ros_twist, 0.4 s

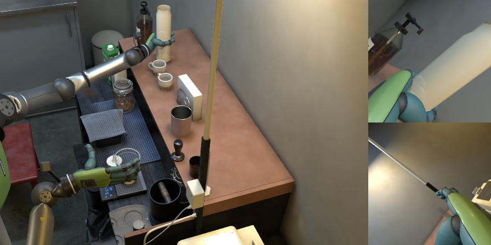R 498 36 1313, 33 94 10, 93 -34 11, 96, tips 15 -36 106, 21 130 107, 4 131 108, -13 131 105, -31 125 83. L 560 909 1158, 96 29 -3, 28 -96 -7, 17, tips 16 -32 120, 21 -73 124, 5 -55 123, -12 -67 120, -27 -89 108. Camera 756 -840 2243, -5 74 -67, 99 10 3

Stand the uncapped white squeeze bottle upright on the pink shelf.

right_twist: {linear: {x: 0.000, y: 0.000, z: 0.000}, angular: {x: 0.00, y: 0.00, z: 0.00}}
right_gripper: {position: 0.096}
right_thumb: {thumb_x: 0.000, thumb_y: 0.000, thumb_z: 0.000}
right_index: {index_x: 0.000, index_y: 0.000, index_z: 0.000}
right_middle: {middle_x: 0.000, middle_y: 0.000, middle_z: 0.000}
right_ring: {ring_x: 0.000, ring_y: 0.000, ring_z: 0.000}
right_little: {little_x: 0.000, little_y: 0.000, little_z: 0.000}
left_twist: {linear: {x: 0.000, y: 0.000, z: -0.023}, angular: {x: 0.00, y: 0.00, z: 0.00}}
left_gripper: {position: 0.002}
left_thumb: {thumb_x: 0.000, thumb_y: 0.000, thumb_z: 0.000}
left_index: {index_x: 0.000, index_y: 0.000, index_z: 0.000}
left_middle: {middle_x: 0.000, middle_y: 0.000, middle_z: 0.000}
left_ring: {ring_x: 0.000, ring_y: -0.020, ring_z: 0.004}
left_little: {little_x: 0.000, little_y: 0.000, little_z: 0.000}
